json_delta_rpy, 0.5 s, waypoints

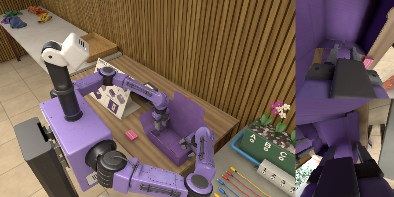R 523 -177 79, -2 48 -88, 3 -88 -48, 73. L 514 36 85, 1 0 -100, -100 -5 -1, 41. Base. Camera -69 -674 1043, 44 64 -63, 80 -59 -3

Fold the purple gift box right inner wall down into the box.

{"right": {"position": {"x": 1.9, "y": -2.6, "z": -27.6}, "rotation": {"roll": -23.1, "pitch": -0.8, "yaw": 0.1}, "grip": 0.59}, "left": {"position": {"x": 0.9, "y": 1.8, "z": -7.2}, "rotation": {"roll": 0.1, "pitch": 0.3, "yaw": 0.0}, "grip": 0.45}}
